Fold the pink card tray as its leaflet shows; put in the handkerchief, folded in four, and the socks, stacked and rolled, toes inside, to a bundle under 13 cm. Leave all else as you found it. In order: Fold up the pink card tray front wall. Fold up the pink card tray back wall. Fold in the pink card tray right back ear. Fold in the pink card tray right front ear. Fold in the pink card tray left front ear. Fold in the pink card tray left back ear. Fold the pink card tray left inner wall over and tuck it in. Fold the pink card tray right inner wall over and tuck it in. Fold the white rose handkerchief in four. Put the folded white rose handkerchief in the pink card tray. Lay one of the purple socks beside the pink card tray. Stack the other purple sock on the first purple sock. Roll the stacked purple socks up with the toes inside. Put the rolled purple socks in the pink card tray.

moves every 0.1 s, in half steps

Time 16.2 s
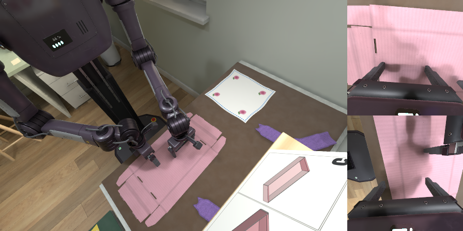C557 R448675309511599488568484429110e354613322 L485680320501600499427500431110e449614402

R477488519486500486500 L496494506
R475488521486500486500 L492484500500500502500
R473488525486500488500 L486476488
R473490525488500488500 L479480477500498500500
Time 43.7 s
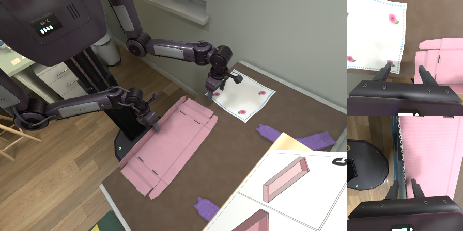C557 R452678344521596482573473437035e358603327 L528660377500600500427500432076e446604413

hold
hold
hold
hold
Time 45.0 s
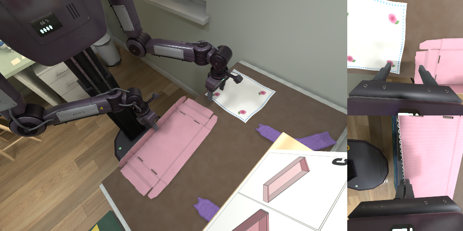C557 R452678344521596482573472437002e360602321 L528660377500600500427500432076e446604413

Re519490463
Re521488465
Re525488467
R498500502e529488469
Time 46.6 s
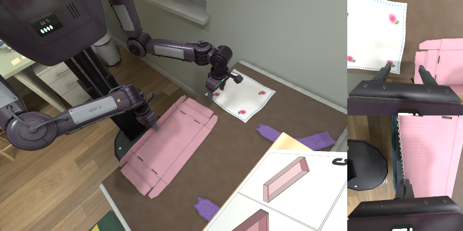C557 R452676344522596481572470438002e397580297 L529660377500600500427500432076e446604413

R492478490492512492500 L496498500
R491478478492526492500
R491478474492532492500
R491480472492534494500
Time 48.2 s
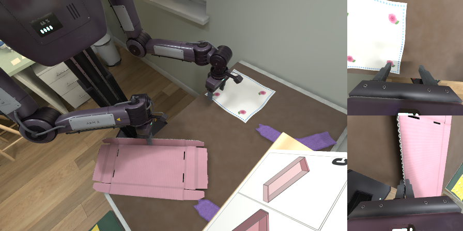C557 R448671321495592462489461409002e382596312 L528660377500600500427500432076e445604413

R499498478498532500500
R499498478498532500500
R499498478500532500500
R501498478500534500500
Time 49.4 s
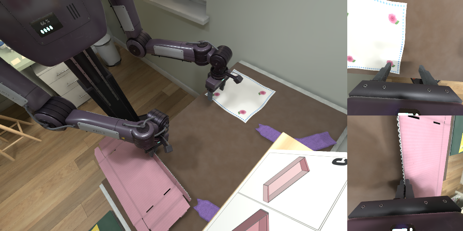C557 R451671308469592476428460443002e390596321 L528660377500600500427500432076e445604413

R507498484500532498500
R508496486500532498500
R508498486500532500500
R510498488498534500500
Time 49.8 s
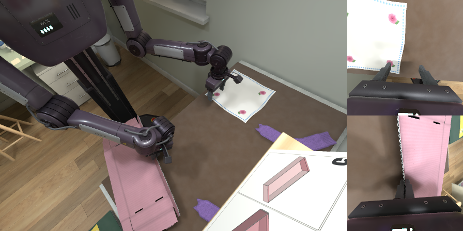C557 R454671305464592484416461463002e394594321 L528660377500600500427500432076e445604413

R512498488498534500500
R510498488500532500500
R512496488500532498500
R512498492500532498500
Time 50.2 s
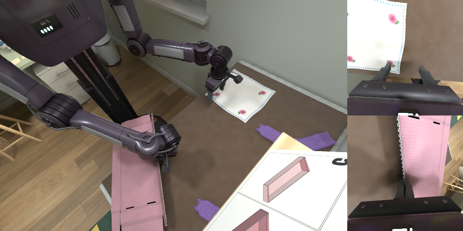C557 R457671302461592494409461486002e398591320 L528660376500600500427500432076e445604413

R512498492500532500500e528478487
R512498492500532500500e528476487
R516496493500532498500
R516498493500532498500
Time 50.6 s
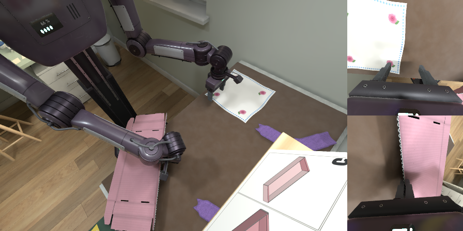C557 R460671301461592503408461507002e403587318 L528660376500600500427500432076e445604413

R514498492500532500500
R514498492498534500500
R514498494498534500500e527472485
R514496496500532500500
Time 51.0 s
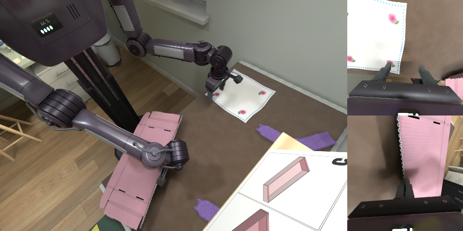C557 R465671299463592514414461534002e408583316 L528660377500600500427500432076e445604413

R516496497500532498500
R516498497500532498500e524468487
R514504496498532496500e520474487
R516512497494532492500e506492494
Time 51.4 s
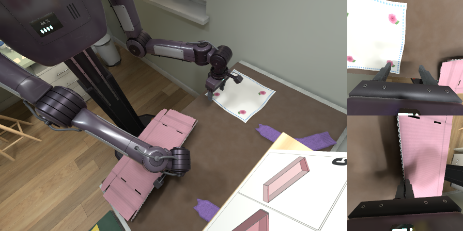C557 R469671298468593521423462552002e412578313 L528660376500600500427500432076e445604413

R514518498494532492500e498502500
R512518498494532492500
R506518498492520492500e494506502
R500516500492506492500e488512504
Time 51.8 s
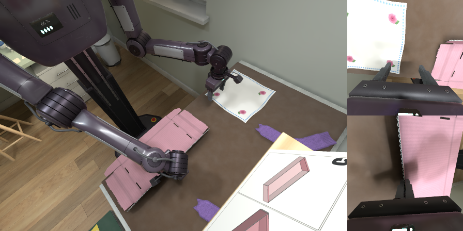C557 R472677297479595521434470569002e411580314 L528660377500600500427500432076e445604413

R496510502494500494500e492510504
hold
hold
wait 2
R496498502500500500528
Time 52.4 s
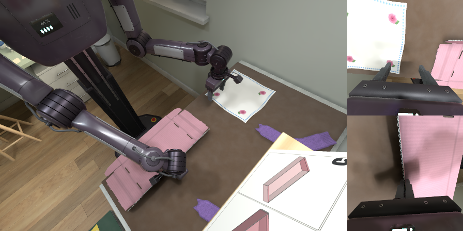C557 R472678297481596520434473570002e409581314 L528660377500600500427500432076e445604413

hold
hold
hold
hold
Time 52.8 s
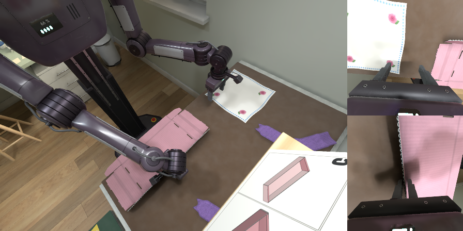C557 R472678298481596520434472570020e409581314 L528660376500600500427500432076e445604413

hold
hold
R494496500
hold
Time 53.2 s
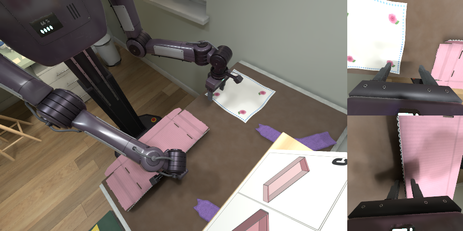C557 R472678297481596520434473570030e409581314 L528660377500600500427500432076e445604413

hold
R496494502
R500482498 L490500504498508492500
R500466494 L482500509499518484497
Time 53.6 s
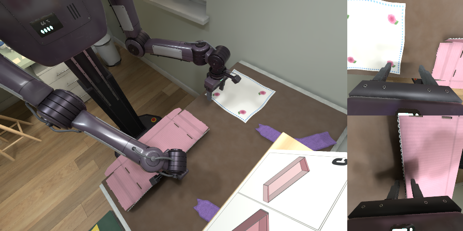C557 R473675297481596520434472570030e409582315 L527660377504600500424503435076e444604414

R502458494 L474500513501522482500
R500460494500500500509 L472500513501522480500
R500468496500488498500 L470502511499522480500
R496478500500474494519 L466502511499524482500
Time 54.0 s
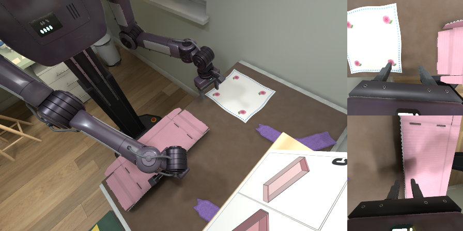C557 R474668296481596518429474565030e406584316 L521661380518598498415515449073e435602427

R490484504500468494500 L462502509499524482500
R484486507500466494528 L460502509499522482500e493470592
R480488509500466494500 L456502509499522480500e511462602
R476490511500466494538 L454502504499522480500e525454601
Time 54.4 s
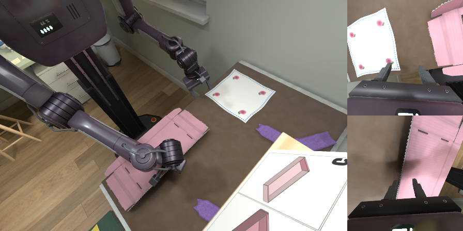C557 R471665297482597513413478544047e402589318 L512662381532595493410527465073e433595448

R476494511500466494500 L452502500499522482500e543448593
R474498511500468494524e480512503 L450504498501522482500e559444582
R472500513500468494500e480512503 L446506496501522482500
R472502513500466492509 L446504494499524482497
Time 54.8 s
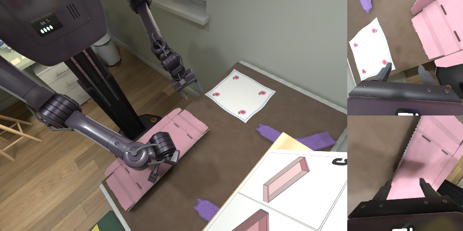C557 R465665300484598508404483520084e396593321 L500663381542590486410539480073e445583467

R472506513500466494500 L444504492499524482497
R471508515500468494509 L444504492499522480500
R472510513502468494500 L446506490501522480497
R474512513502466494510 L444506488501522480500
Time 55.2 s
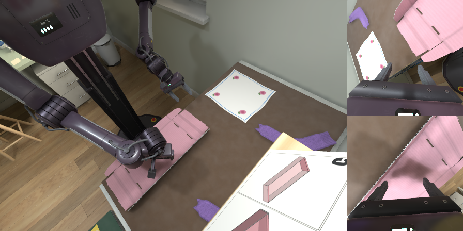C557 R459667303487599505401488494103e389597322 L488664379551582477415552496070e454580469

R476514511500466494500 L446504484499520480500
R478518511500468494503 L447506482499520482500
R482520509500468492500 L449508480501522482500
R484520509500468492500 L451506480501522482500
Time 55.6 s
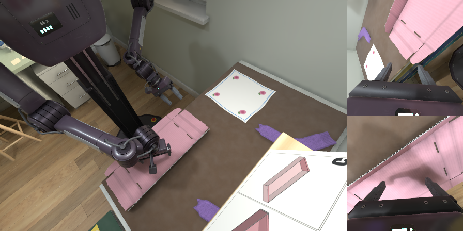C557 R455671306492600502405493469110e383598320 L477666375558574467424564510070e449583466

R486522508500466494500 L451506478499522482500
R488522506500466494500 L451508478499522482500
R492522504500468494500 L455508478501522480500
R496520502500468492500 L459508477501522480500
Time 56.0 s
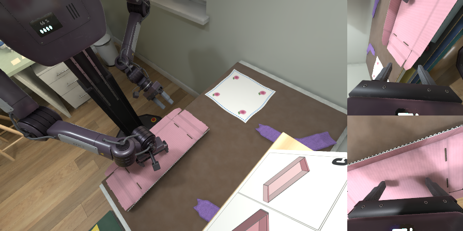C557 R453677307496600500416497446110e378598314 L467668370562565457437574522070e445587463

R498516500500468492500e489490466 L461510477499522482500
R498514500500468494500 L463510477499524482500
R498514500500480496500 L469510479501524482500
R498512502500494498500 L473512479499522482500
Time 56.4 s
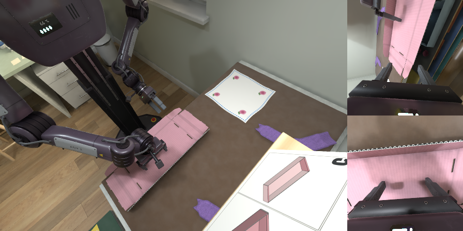C557 R453680307500600500428500431110e376596308 L460670365562556445453582531070e442590459

R498510502 L479516483499522482500
R500512502 L486516486501522484500
R500514502 L494512490500514490500
hold
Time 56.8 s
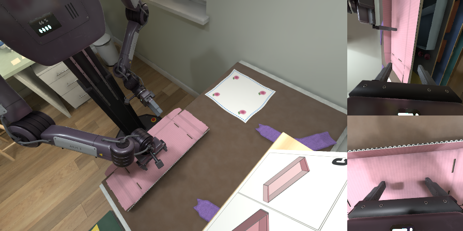C557 R453680307500600500428500431110e376596308 L457673362560550437466587536070e443592456

hold
hold
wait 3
L504500500
hold
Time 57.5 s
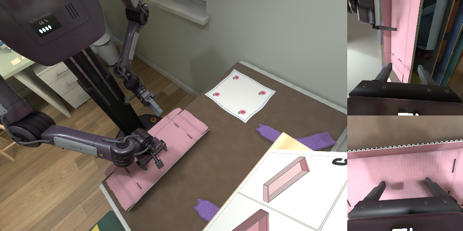C557 R453680307500600500428500431110e376596308 L457673363560550437465587536070e443592456

hold
hold
L515510484500500500495
L529522469500500500490
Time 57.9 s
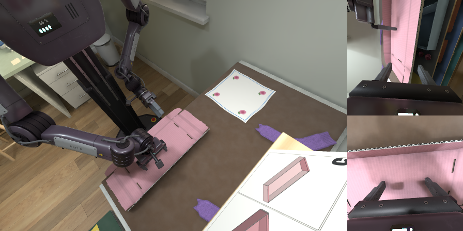C557 R453680307500600500428500431110e376596308 L460675360560550437466587536070e443592455

L535528465
L531526469
L519516481
hold
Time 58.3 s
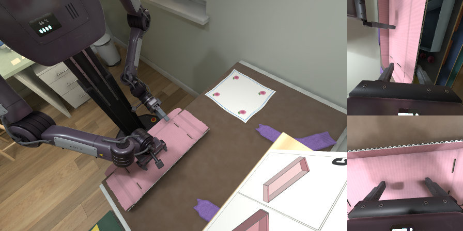C557 R453680307500600500428500431110e376596308 L465679355560550437466587536060e444596449

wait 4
L500500500500500500460
L500500500500500500460
L500500500500500500460
hold
hold
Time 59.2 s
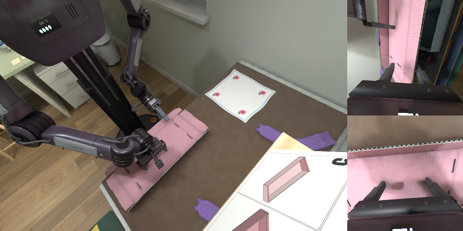C557 R453680307500600500428500431110e376596308 L465679355560550437466587536057e444596449

L502500500500500500460
R498514502 L502496496500500500464
L502494494498500500500
hold
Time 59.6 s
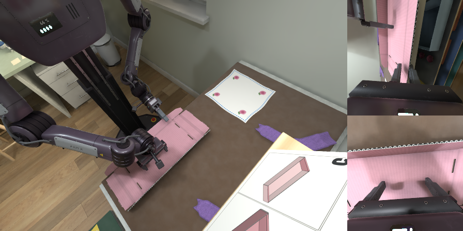C557 R454680306500600500427500432110e376596308 L465680356559551438465586537012e444595450

hold
hold
hold
hold
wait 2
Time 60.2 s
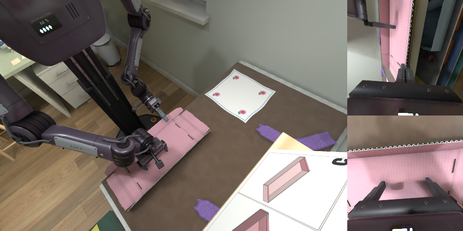C557 R454680306500600499427500432110e376596308 L465679355560549437467587535002e444595449

Le484498503
Le474496507
L496502496506500506500e480494509
L496500496515500517500
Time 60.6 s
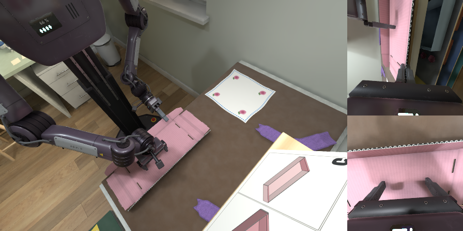C557 R454680306501600499427500432110e376596308 L465679355560550437466587536002e441595451

L496500496523498525500
L496500496525500527500
L496500494525500527500
L496500494527500529500
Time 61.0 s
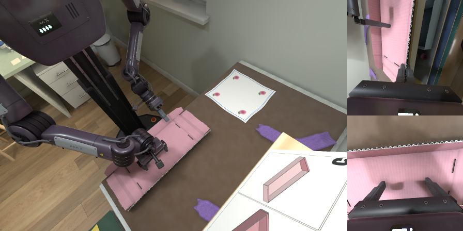C557 R454680306500600499427500432110e376596308 L466678355551567447454574549003e444593454

L496500494527500529500
L496500494525500527500
L496502494525500527500
L496502494525500529500
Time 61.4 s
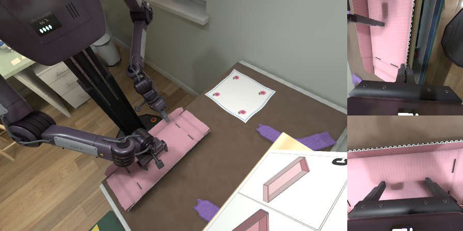C557 R454680306500600499427500432110e376596308 L466677354537585462442553562003e448593453

L496502494527500529500
L496502496527500527500
L496504496525498527500
L496504496525498527500
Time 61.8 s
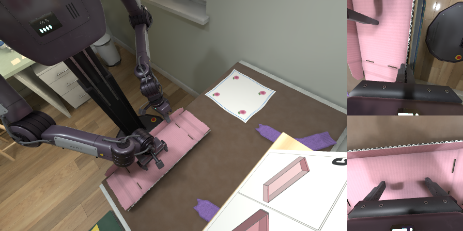C557 R454680306500600500427500432110e376596308 L467677353517597482434525571003e444596448

L496504498527498527500
L494504498527498527500
L494504498527498527500
L494506498527498527500
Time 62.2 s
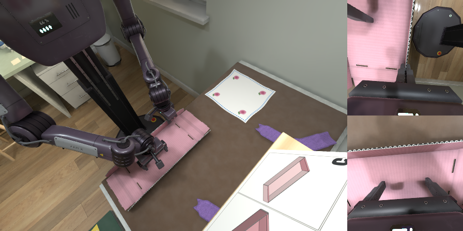C557 R454680306500600500427500432110e376596308 L468676353499600501432498573003e435601433

L494506498527498527500
L492506500527498527500
L492506500527498527500
L492506500527498527500
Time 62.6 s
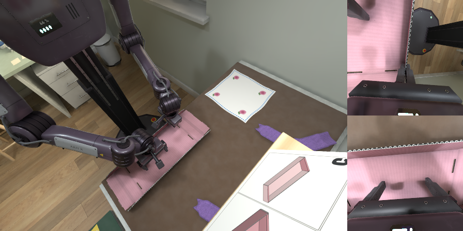C557 R454680306500600500427500432110e376596308 L469676352483597518434475571003e436603417

L492506500527498527500
L492506500527498529500
L492506500527498529500
L490506500527498527500
